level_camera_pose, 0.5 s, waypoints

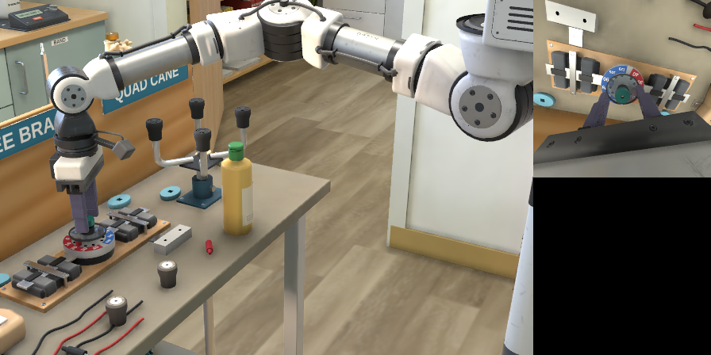R -306 561 1078, 1 100 0, -6 0 -100, 48. Base. Camera 641, 0 41 91, 100 1 0
R424640519501600500494500400048 B500500500

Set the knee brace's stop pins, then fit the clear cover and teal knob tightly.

R427624518490599503494502400048
